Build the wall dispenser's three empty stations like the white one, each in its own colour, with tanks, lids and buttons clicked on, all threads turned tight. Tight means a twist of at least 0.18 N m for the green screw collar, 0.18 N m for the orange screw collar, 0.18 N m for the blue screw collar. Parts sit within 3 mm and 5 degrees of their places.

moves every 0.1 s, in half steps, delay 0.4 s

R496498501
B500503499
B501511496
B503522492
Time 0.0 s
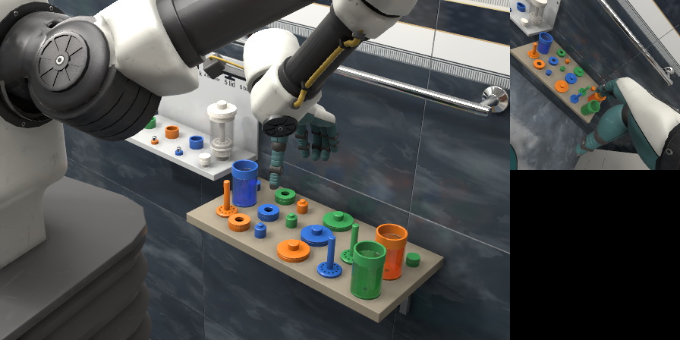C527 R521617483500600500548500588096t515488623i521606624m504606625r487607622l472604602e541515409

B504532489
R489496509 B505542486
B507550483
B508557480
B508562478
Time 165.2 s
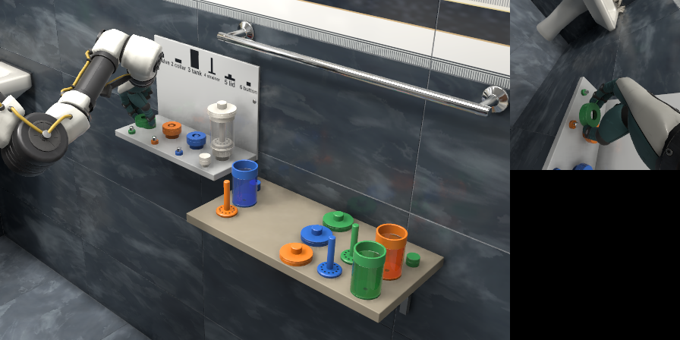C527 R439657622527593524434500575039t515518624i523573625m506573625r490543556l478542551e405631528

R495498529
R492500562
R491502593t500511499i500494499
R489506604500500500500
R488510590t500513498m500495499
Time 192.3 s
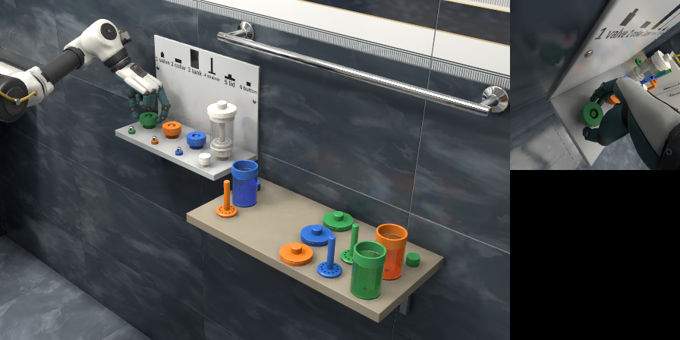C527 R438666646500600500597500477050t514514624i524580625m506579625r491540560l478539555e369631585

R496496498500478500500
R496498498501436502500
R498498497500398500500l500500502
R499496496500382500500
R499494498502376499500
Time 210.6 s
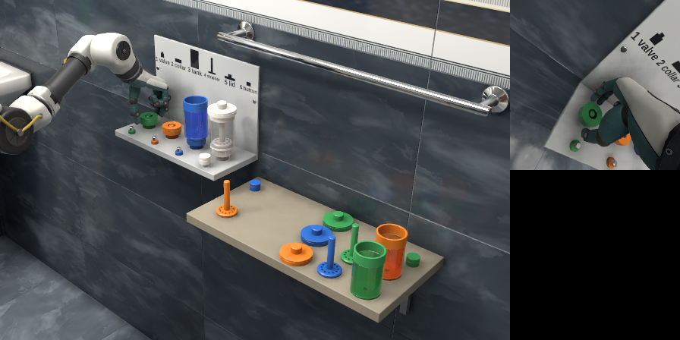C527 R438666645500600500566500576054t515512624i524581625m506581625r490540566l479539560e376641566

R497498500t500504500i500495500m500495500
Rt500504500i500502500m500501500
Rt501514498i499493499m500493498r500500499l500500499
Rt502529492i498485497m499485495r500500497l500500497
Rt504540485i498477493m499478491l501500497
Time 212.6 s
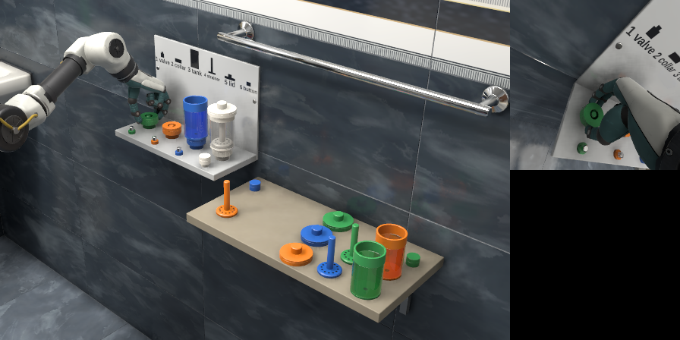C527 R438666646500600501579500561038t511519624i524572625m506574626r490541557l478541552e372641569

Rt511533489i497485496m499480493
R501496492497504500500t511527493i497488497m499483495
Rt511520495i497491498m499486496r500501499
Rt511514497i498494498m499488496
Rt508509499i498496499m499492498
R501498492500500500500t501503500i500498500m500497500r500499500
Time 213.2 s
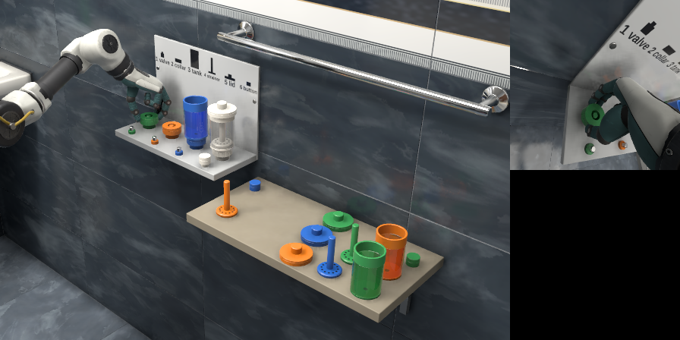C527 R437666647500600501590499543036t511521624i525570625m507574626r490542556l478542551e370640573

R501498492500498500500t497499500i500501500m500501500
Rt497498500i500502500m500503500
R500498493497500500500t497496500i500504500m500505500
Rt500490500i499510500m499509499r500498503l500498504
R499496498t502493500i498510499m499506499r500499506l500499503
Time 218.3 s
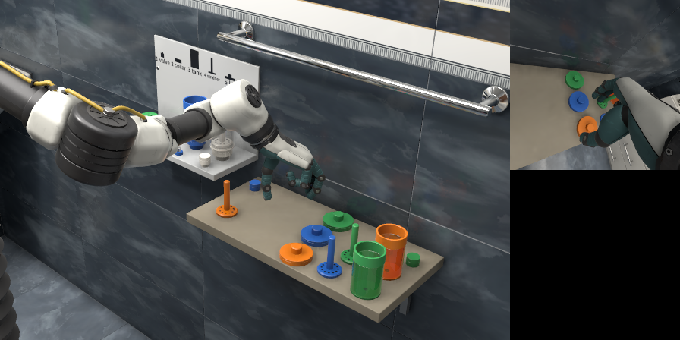C527 R523660539500600500598500520068t515505624i524588625m506588625r490541566l479539559e451601468

B496485500
B498491500
hold
hold
hold
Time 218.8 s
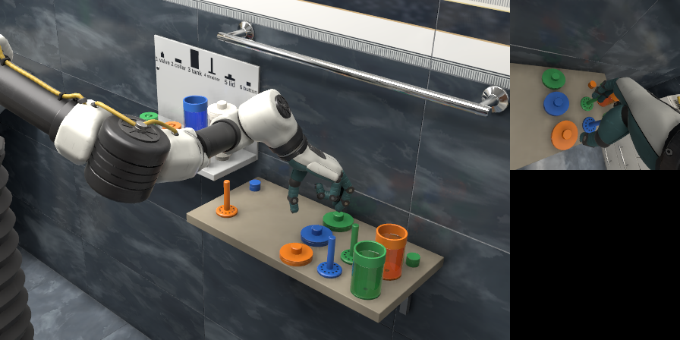C527 R536660527500600500598500520068t515505624i524588625m506588625r490541566l479539559e462601457

hold
hold
hold
hold
hold
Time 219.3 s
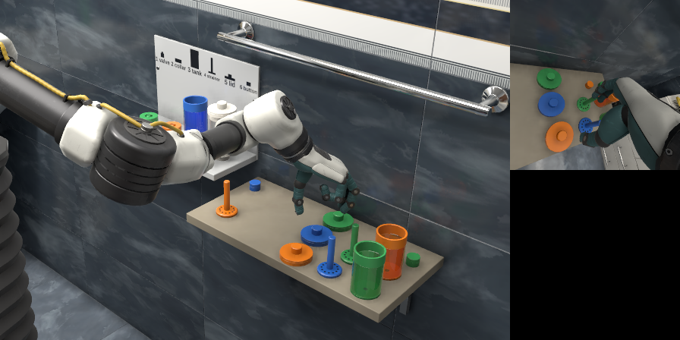C527 R538659526500600500598500520068t515505624i524588625m506588625r490541566l479539559e464601456

R502496499
R521496491
R546496485
R573494477
R588496473
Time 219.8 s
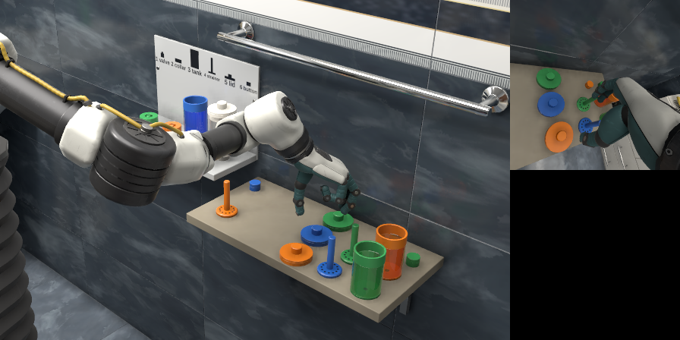C527 R538660526500600500598500520068t515505624i524588625m506588625r490541566l479539559e464601456

R592496472
R589496472
R575496476
R558496481
R534496489
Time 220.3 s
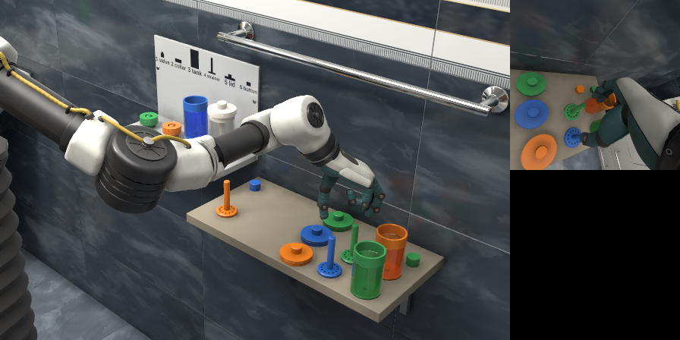C527 R549659522499600500598500520068t515505624i524588625m506588625r490541566l479539559e464609464

hold
hold
hold
hold
hold
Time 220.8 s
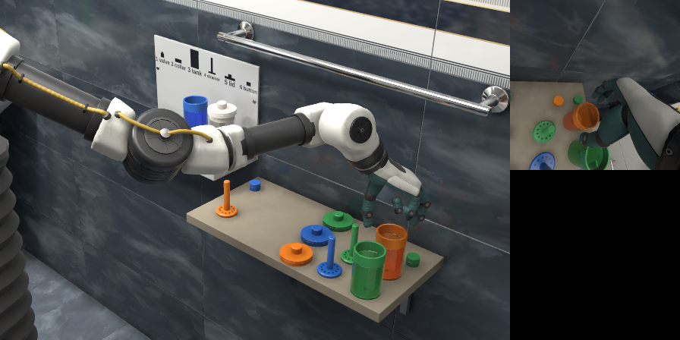C527 R569660516499600501598501520068t515505624i524588625m506588625r490541566l479539559e468610486

hold
R494494499
hold
hold
R495514496
R495532496
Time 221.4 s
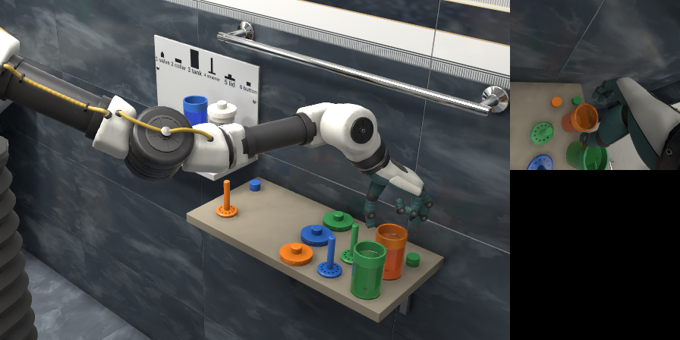C527 R569660516500600500598500520068t515505624i524588625m506588625r490541566l479539559e468610487

R494536499
R494524499499498498500
R494510499
R493502498
hold
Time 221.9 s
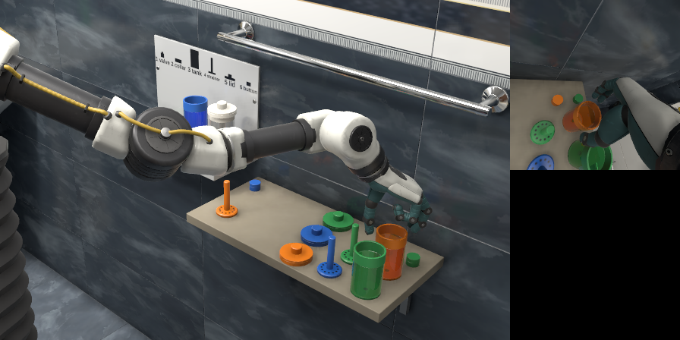C527 R569664516500600500598500520068t515505624i524588625m506588625r490541566l479539559e467611488

Rt500506500i500493500m500494500
Rt500512500i500487500m500488500
R494496499t500512500i500487500m500488500
Rt500510500i500495500m500495500
Rt501509499i500496500m500496499
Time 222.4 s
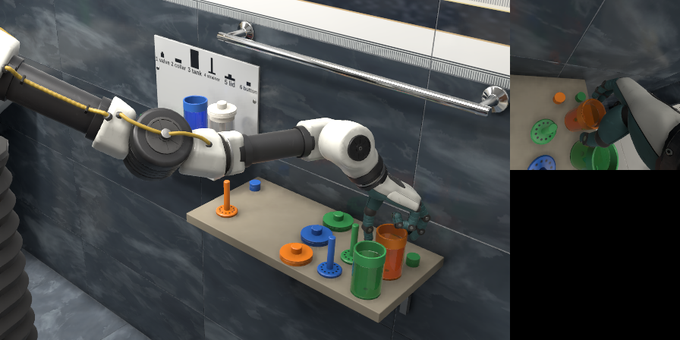C527 R569667516500600500598500521068t515505624i524588625m506588625r490541566l479539559e467612490

Rt503533492i499485497m499485495r500500498l500500498
Rt506552480i497474493m499474490r500500497
Rt506556474i497470491m499471488l501500497
Rt507557472i497467490m499468487r500500497
Ri497467490r500500497l501500498
Rt506554475i496469491m499469488l500500498
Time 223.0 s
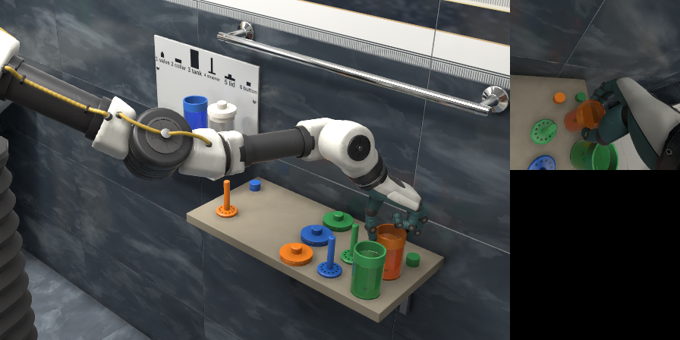C527 R569667516500600500598500520049t515514624i524578625m506579625r490541565l479539559e467612490

Rt505548481i496473493m500473491r500500497l500500498
Rt503541486i497477495m500477493l500500498
Rt502534491i498481497m501481495r500501497l500501498
Rt501525495i498485498m500485497r500501497l500501498
Rt501517497i499489499m500489498l500501498
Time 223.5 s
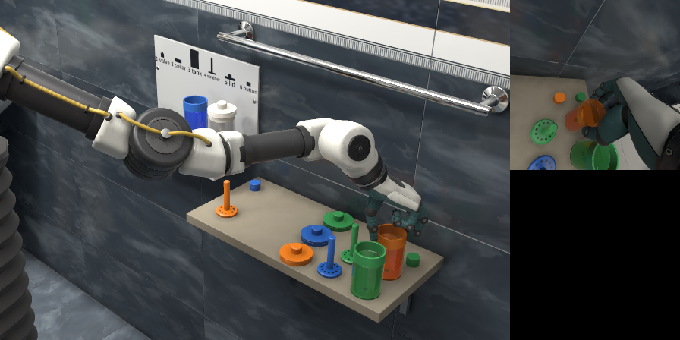C527 R569667516500600500598500521047t515516624i524578625m505578625r490540561l479539555e467612490

Rt500512498i499493499m500492498r500501498l500501498
Rt501515498i499492499m500491498
Rt502527495i498487498m500486497r499502500l500501500
R494496499t504545486i498478495m500478493r499501501
Rt507559473i497469491m499470488
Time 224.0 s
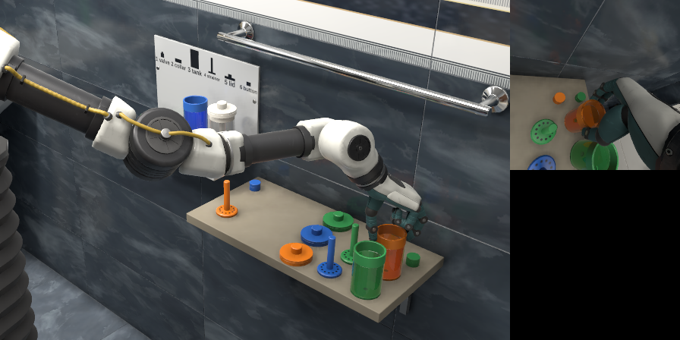C527 R569667516500600500598500520048t515514625i524577625m506578626r490541557l479540552e467612490

Rt507559471i497469490
R494486499t507559471i496468490m499469487r500501499
R494464499t507555475i496471491m500471488l500500499
R494438499t506549481i497474493m500474491
R492420499t505542486i497478495m499478493r500500499
R492418499t504535491i497482496m499482495r500501498l500501499
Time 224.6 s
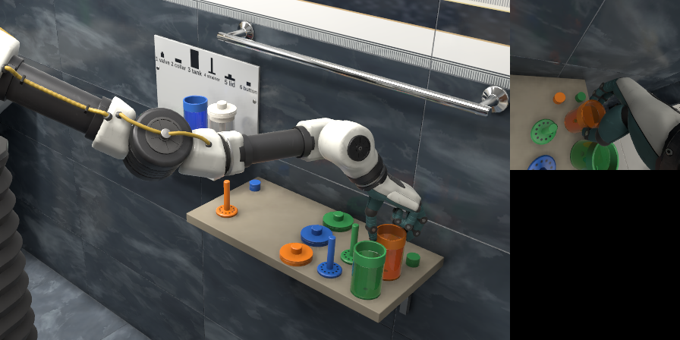C527 R569667516500600500598500521047t514515624i525576625m506577625r490543557l478542552e467612490

R494430499t503526494i497487497m499486496
R494452499t502517498i498491499m499490498l500501499
Rt502513498i498493499m500493498
Rr500499501l501499501
Rt502524496i498489498m500488497r500499502
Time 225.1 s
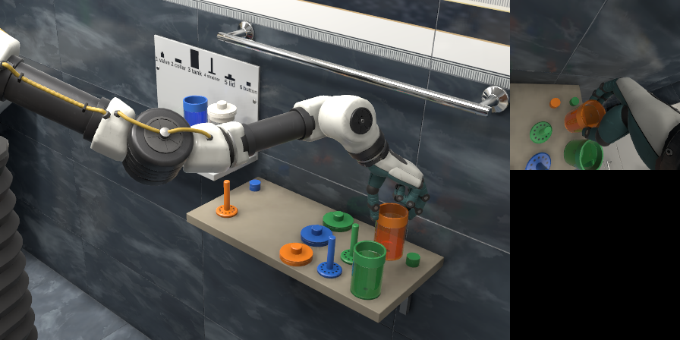C527 R569654516500600500598500520047t514514625i525576625m507578626r490543556l478542551e468609483

Rt503540489i498481496m499481495r500499503l501499502
R494492502t506557475i497471491m499472489
R481484512500496500500t507560471i497468490m499469488r499500500
R461474525500494500500m499469487r500500499
R437470543500490500500t506557474i497469490m499470488l500500499
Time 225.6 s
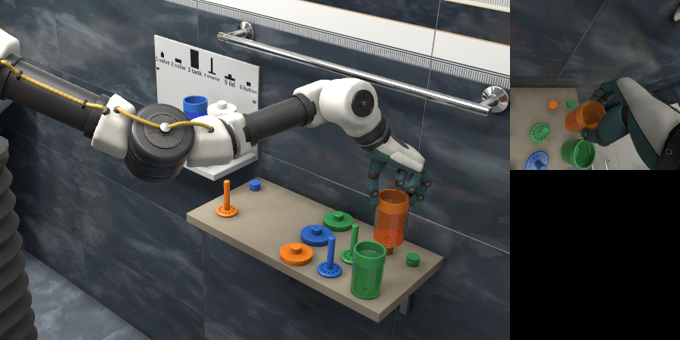C527 R569648516500600500598500520049t516513624i524577625m506577625r490543556l478542550e469607481

R418474558500486500500t504551479i497473492m500473490
R406480567500482500500t503544485i498476494m502477492r500501499
R399484572501480502500t501536490i498481496m502481495r500501498l500501499
R400484574501482502500t500528493i498485497m501485496
R402484573501482502500t499520496i498489498m500489497r500501498l500501499
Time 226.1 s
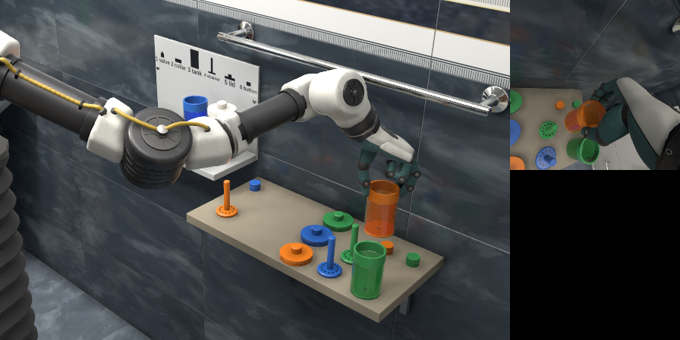C527 R562645521500600499597500524047t516515624i524577625m504577625r490543557l478542552e468606474

R402484573501482502500t500513498i499493499m500492498
R402484573501480502500r499500500l501500500
R402484575500480500500t502522496i498490498m500489497r500499502l501499501
R403484574500482500500t504537491i498483497m499482495l501498502
R403486574500482500500t506554479i497473492m499473490r500499502
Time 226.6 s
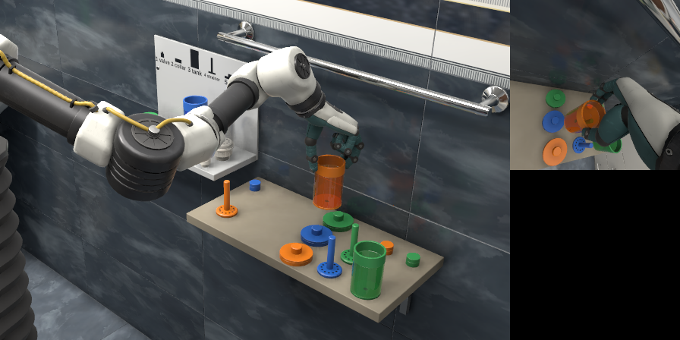C527 R539641539501600500592500539048t514514624i524576625m507578626r490544555l477543550e466605465

R403486574501480502500t508560472i497469490m499469487
R403486574500478500500t508560471l500501500
R402486573500476500500t508557474i496470491m498470488r500501499
R401488571500472500500t507551479i495474492m496473490
R399490572500466500500t507545485i495478494m496477492r500501498l500500499
